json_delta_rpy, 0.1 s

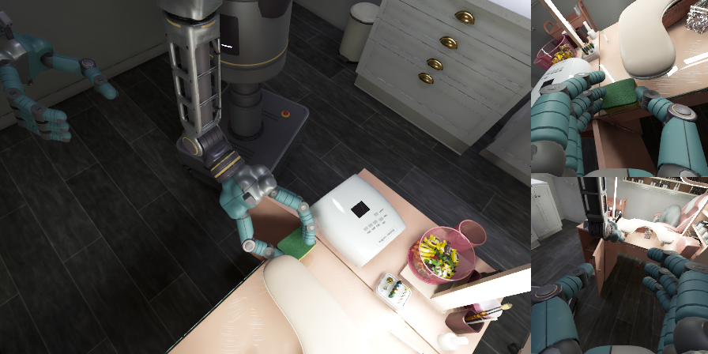R 688 -30 1011, 1 94 -34, 99 3 13, 115, tips 0 -73 232, 37 70 234, 0 70 234, -37 70 234. L 663 534 801, 20 86 -48, 84 -40 -37, 62, tips 0 48 232, 37 -42 235, 0 -42 235, -37 -47 235. Camera 930 566 1534, -47 -21 -85, -48 87 5

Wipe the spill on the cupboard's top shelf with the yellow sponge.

{"right": {"position": {"x": 0.6, "y": 0.0, "z": -0.5}}, "left": {"position": {"x": 2.7, "y": 9.6, "z": 0.4}, "grip": 0.30}}
